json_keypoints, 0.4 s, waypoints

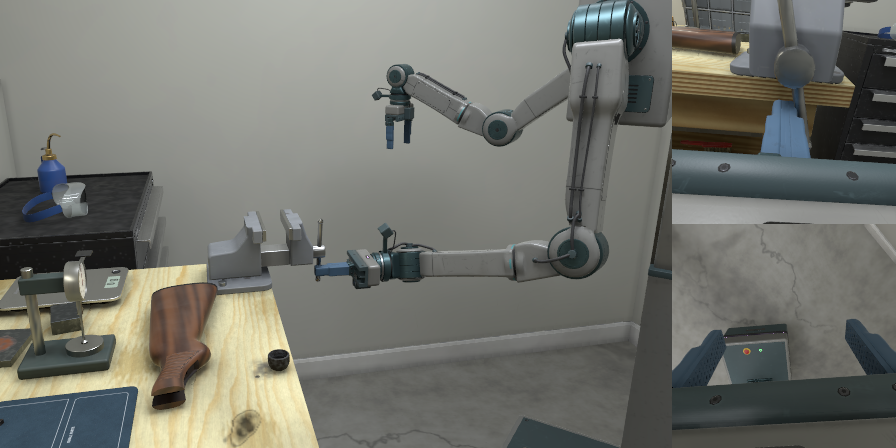R 723 -239 165, 0 0 -100, 0 -100 0, 110. L 547 480 3, 70 71 2, 71 -70 0, 0. Camera -137 1491 490, 51 -81 -30, -84 -54 0
{"right": {"points": [723.3, -238.9, 284.6, 723.3, -174.2, 164.5, 723.3, -304.2, 164.8]}, "left": {"points": [463.1, 394.2, 0.1, 554.4, 472.6, 2.6, 540.2, 486.6, 2.5]}}

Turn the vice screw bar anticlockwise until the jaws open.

{"right": {"points": [725.6, -241.1, 283.5, 725.6, -176.2, 163.5, 725.5, -306.2, 163.6]}, "left": {"points": [492.1, 362.5, 77.5, 584.2, 440.1, 77.5, 569.9, 454.4, 77.5]}}
